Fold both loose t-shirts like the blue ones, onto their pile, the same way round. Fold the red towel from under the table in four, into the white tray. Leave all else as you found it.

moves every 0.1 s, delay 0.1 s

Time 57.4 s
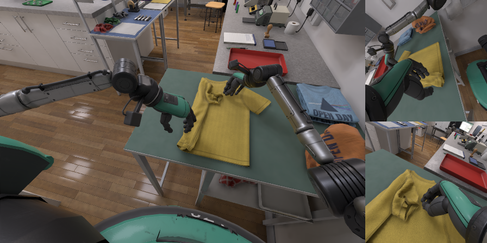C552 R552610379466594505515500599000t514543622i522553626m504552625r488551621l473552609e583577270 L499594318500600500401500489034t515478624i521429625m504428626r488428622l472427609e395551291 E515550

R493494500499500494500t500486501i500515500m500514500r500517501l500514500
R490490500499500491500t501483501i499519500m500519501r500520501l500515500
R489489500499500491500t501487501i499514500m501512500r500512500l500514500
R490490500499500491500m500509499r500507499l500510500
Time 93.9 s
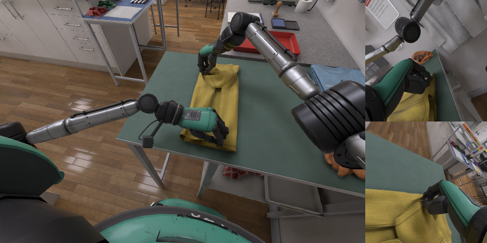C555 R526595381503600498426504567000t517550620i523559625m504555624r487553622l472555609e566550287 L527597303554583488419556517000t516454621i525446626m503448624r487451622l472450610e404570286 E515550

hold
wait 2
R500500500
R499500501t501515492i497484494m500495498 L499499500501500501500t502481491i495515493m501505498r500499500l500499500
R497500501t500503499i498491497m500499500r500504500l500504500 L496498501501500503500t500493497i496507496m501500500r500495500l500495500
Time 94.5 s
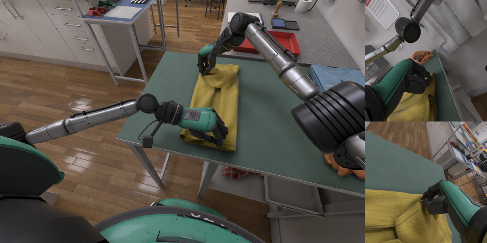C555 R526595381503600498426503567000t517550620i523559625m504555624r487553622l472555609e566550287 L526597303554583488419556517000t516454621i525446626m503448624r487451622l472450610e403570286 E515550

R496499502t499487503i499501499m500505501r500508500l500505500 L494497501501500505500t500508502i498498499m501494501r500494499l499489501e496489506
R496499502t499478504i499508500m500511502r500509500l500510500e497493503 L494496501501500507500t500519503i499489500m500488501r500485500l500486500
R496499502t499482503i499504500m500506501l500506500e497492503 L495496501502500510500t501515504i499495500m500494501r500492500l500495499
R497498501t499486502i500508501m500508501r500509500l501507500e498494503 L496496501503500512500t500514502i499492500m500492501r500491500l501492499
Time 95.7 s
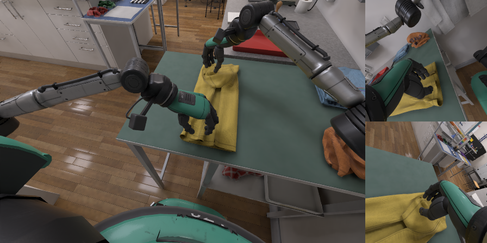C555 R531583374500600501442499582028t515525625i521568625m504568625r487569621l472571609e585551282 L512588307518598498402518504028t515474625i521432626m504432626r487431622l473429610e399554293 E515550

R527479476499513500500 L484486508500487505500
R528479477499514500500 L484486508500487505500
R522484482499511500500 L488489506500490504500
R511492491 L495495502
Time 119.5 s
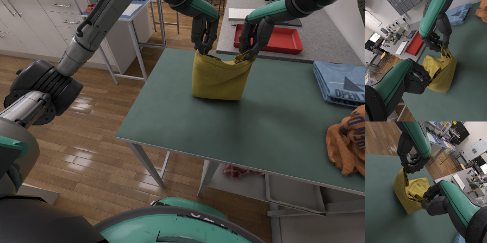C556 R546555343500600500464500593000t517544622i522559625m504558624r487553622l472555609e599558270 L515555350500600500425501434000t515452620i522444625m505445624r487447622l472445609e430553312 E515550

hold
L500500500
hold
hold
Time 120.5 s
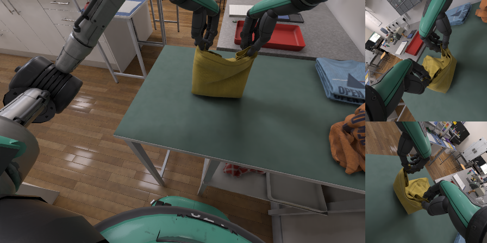C556 R546553343500600500464500593000t517544622i522559625m504558624r487553622l472555609e598557271 L515553350500600500425501434000t515452620i522444625m505445624r487447622l472445609e431553312 E515550

R508507526499504500500 L505506527499496501500
R509508528499504499500 L506507530499497501500
R509507527499504499500 L505507529499497501500
R509506526499504499500 L504506528499496501500t503481491
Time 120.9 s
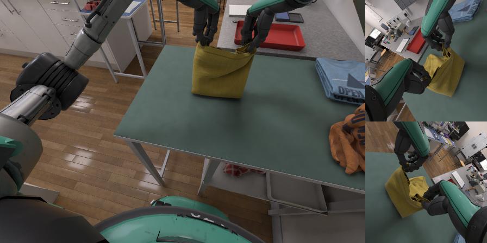C556 R549556352501600498468503595000t517544622i522559625m504558624r487553622l472555609e596555273 L517556360499600499428498431000t515452620i522444625m505445624r487447622l472445609e435551314 E515550

R508509526 L505508527500497501500
R507512525500501500500 L506512526r500501500l500501500
R507515525 L507516525i498516494m500507497
R507516526 L507516525t504481490
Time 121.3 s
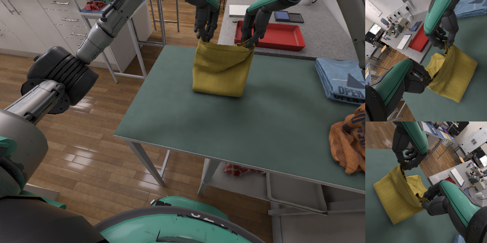C556 R553560364501600496472505596000t517544622i522559625m504558624r487553622l472555609e592552277 L519560372497600497431496428000t515451621i522444625m505444624r487447622l472445609e441550316 E515550

R506516526 L506515526r500501500l500501500
R506516525 L506515526
R505516522 L506516522i498516493r500501500l500501500
R504516517 L505517517m500507497
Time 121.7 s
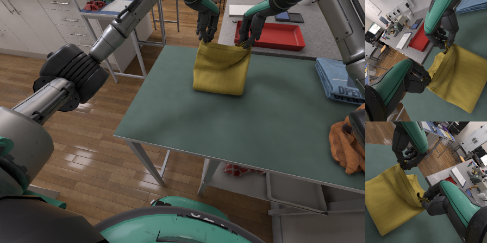C556 R556567375501600495472505596000t517544622i522559625m504557624r487553622l472555609e587550281 L522567383497600497431496428000t515452621i522444625m504445624r487449622l472447609e447549316 E515550

R504517514 L504517515
R504517514 L503516514t504480490
R503516514 L504516514m501507497
R504516514 L503517514i498517493
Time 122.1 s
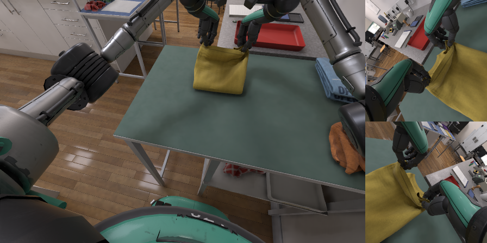C556 R557574382501600496472504596000t517544622i522559625m504557624r487553622l472555609e582549283 L524574391497600497431496428000t514452621i521444625m503445624r487449622l472447609e453549316 E515550

R503516513 L503516512t504480489
R502515510 L502514510
R502514508 L503513509r500501500l500501500
R502513508 L502513508
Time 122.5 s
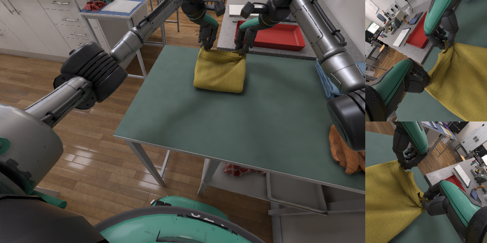C556 R559581388501600496472504596000t517544622i522559625m504557624r487553622l472555609e577547285 L525581396498600497431496428000t513451621i519443626m504445625r487449622l472447609e458548316 E515550

R501509506 L502510505
R501504502
L500500500
hold
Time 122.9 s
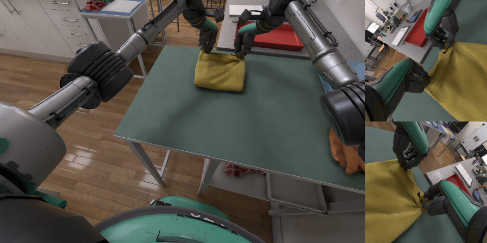C556 R559586390501600496472504596000t517544622i522559625m504557624r487553622l472555609e574545286 L526586399498600497431496428000t513451621i519443626m504445625r487450622l472448609e461548316 E515550

hold
L500500500
hold
R500501501501500500500 L501501501
R501503504502501500500 L501503504501499499500
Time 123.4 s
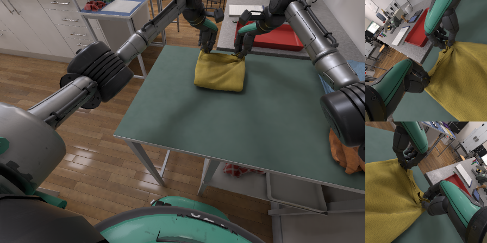C556 R559586390501600496472504596000t517544622i522559625m504557624r487553622l472555609e575546286 L525586399498600498431497428000t513451621i519443626m504445625r487450622l472448609e461548316 E515550

R502504506503502500500 L501504506502498498500
R502504507503501501500 L501505507502498498500
R502505507503501501500 L502505507502499498500
R502505507503502501500 L502505507503499498500
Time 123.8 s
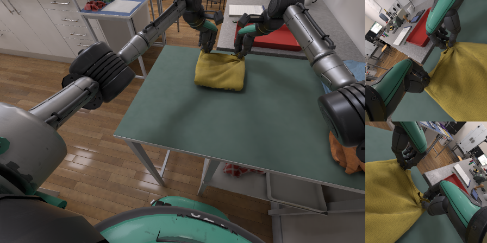C556 R560588393500600500474500597000t517544622i522559625m504557624r487553622l472555609e573546287 L526588402500600500432500426000t513451621i519443626m504445625r487450622l472448609e463548316 E515550

R501504505 L501504505503498498500
R500502502501501500500 L500502502
R500500501501500500500
hold
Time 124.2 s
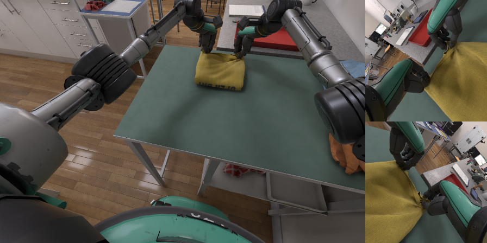C556 R560589395499600503476497597000t517544622i522559625m504557624r487553622l472555609e572545287 L527589403502600503434504425000t513451621i519443626m504445625r487450622l472448609e462549315 E515550

hold
hold
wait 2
R500500502502501500500t502521490i498485494r500501500l500501500 L501500502501499499500t505482491i501517493m501506497r500499500l500499500
R500500504504502501500t500510496i499491497m500497499r500503500l500503500 L502500504502499497500t504493497i501510496m501503499r500496500l500496500
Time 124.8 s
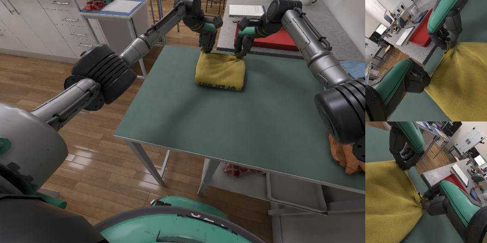C556 R561589395499600503475497597000t517544622i522559625m504557624r487553622l472555609e572545287 L527589403502600503434504425000t513451621i519443626m504445625r487450622l472448609e462549315 E515550

R500500505505502501500t499491501i499503500m500506501r500507499l501507500 L503500504503498497500t502511502i501498499m500494500r500490500l500490501
R500499505504502501500t499490502i500501500m500503501r500507500l500506500 L502499504504498497500t501513503i500499500m500497500r500493500l499494500
R500499505504502501500t499483502i500508500m500508501r500508500l500507500 L501499505504498497500t501520504i500493500m500492500r500492500l500491500
R501498504505502501500t499486501i500508500m500507500r500509500l500508500 L500499505503497497500t500518502i500489500m500491500r500491500l501491500
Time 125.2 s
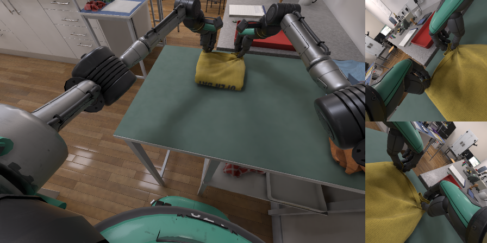C556 R561589397498600509478491597007t516539623i521560625m504561625r487559621l473561609e573547286 L528589406506600507436510424002t515459623i521442625m504441625r487442621l472440609e462550315 E515550

R502494503504502501500t500492501i500506500l500507500 L500494503503498497500t500510500i500491500m500492500r500491500l501491500
R502490502503502501500t500497500m500502500l500505500 L500490502503499498500t500504500i500496500
R501488501 L499488502502499499500
R501488498502501500500t500498500i500502500m500502500r500502500l500503500 L498488500501499499500
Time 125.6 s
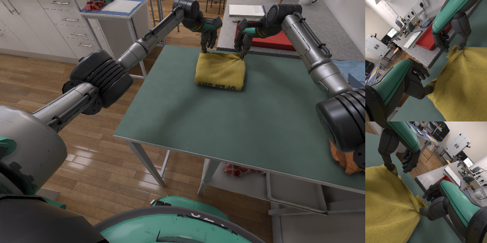C556 R561587399497599515482485597026t515526624i521567625m504567625r487568621l473569609e575549285 L528587407510599512439516423026t515474624i521433625m504433625r487433621l472431609e460551315 E515550

R502485487502502500500t500492500i500508500m500508500r500508500l500508500 L490486493500500500500
R502485473t500487500i500513500m500513500r500512500l500511500 L481484485499502501500e470504501
R501484465500502500500t500488500i500512500m500512500r500512500l500512500e533519479 L477483481498503501500
R501483464t500492500e530514480 L477483480498503501500
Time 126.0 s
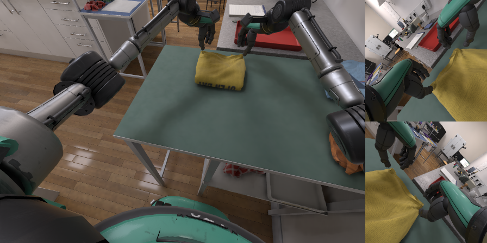C556 R562581394498598517484482597040t515519624i521575625m504575625r487575621l472577610e583555280 L524581405510599513438516423027t515474625i521433625m504432625r487432621l472430609e452552315 E515550

R501483465499501500500 L477483481498503501500
R502484466499502500500 L477484482497503502500
R502483466 L477483482497503502500
R501482465499502501500 L477483481498503502500
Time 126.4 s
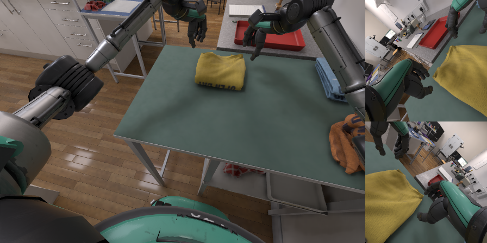C556 R563574379499598518487482597055t515512624i521582625m504582625r487582621l472585609e594561272 L514573397508599510435513425027t515474625i521433625m504432625r487432621l472430609e440553314 E515550

R501482465 L477483480498503502500
R502484468499501500500 L479484482497503501500
R501490480499501500500 L487490489498502501500
hold
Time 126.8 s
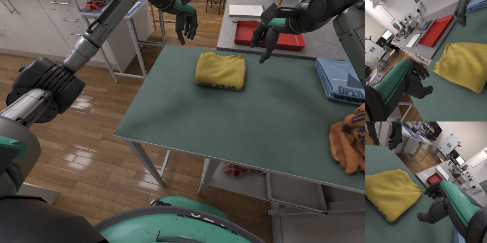C556 R563566364499598518489482598055t515511624i521582625m504582625r487582621l472585609e602563265 L504566388506600507432510428027t515474625i521433625m504432625r487432621l472430609e431553312 E515550

hold
hold
R500499500 L500499500
R500494499e498496500 L499494499e501497499
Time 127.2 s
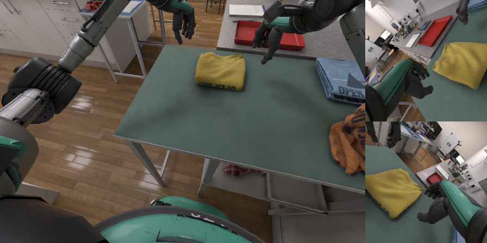C556 R563566362499599517490483598055t515511624i521582625m504582625r487582621l472585609e602563264 L503566387506600506431509428027t515474625i521433625m504432625r487432621l472430609e430553312 E515550

R500487499e496491499 L499486499e504492497
R500479499e493484498 L500479499e506486496
R499475499e493480498 L500475499e507482496
R500474499501500500500e493479499 L500475499e507481496
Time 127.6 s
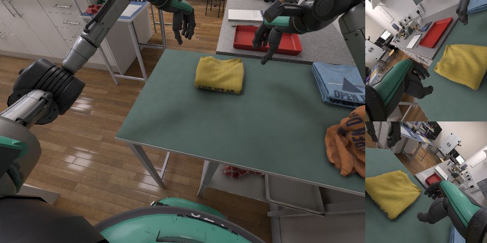C555 R564565363498599517489483598055t515511624i521582625m504582625r487582621l472585609e601563265 L503564389506600506431509428027t515474625i521433625m504432625r487432621l472430609e432553313 E515550

R500479499e494481498 L500479500e505481496
R500482500e495481497 L501481500e504482496
R500482500e495481498 L500481500e504482496
R500481500e495481498 L500482500e504482496
